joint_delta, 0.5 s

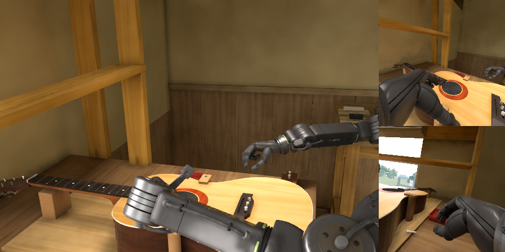R joints 18 53 -34 114 -148 23 -123, 541 -161 976, 35 61 -71, 89 1 45, 12, tips 13 27 104, 20 51 105, 6 52 105, -8 33 55, -17 33 50. L joints 59 47 -39 61 117 -76 -16, 597 269 1076, -25 -68 -68, -86 48 -16, 81, tips 13 10 103, 18 -89 104, 3 -90 105, -11 -90 102, -24 -88 86. Torso joints 766. Base. Camera 279 904 1479, 38 -87 -32, -92 -39 -4

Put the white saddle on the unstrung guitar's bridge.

R484596490694488785539499t500500500i500500500m500499500l499500499 L501499499499499500500500 B500500500
